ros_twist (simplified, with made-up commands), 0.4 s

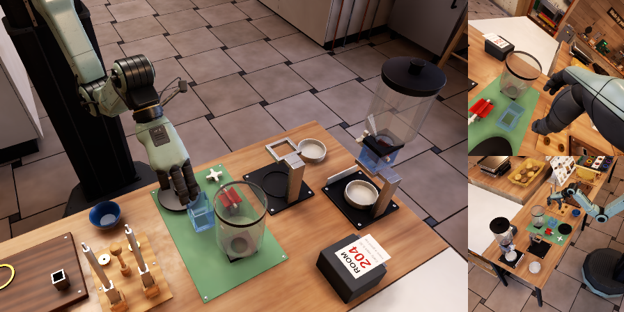R 676 81 226, 4 4 -100, 99 -11 3, 81, tips 20 7 149, 31 107 150, 8 108 150, -14 49 79. Camera 1192 -102 878, -58 37 -73, 54 84 0

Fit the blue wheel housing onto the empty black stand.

twist: {linear: {x: -0.012, y: 0.094, z: -0.184}, angular: {x: -0.08, y: 0.08, z: -0.05}}
gripper: {position: 0.085}
thumb: {thumb_x: 0.000, thumb_y: -0.020, thumb_z: 0.000}
index: {index_x: 0.001, index_y: 0.010, index_z: 0.000}
middle: {middle_x: 0.001, middle_y: 0.009, middle_z: 0.000}
ring: {ring_x: -0.001, ring_y: 0.000, ring_z: 0.006}
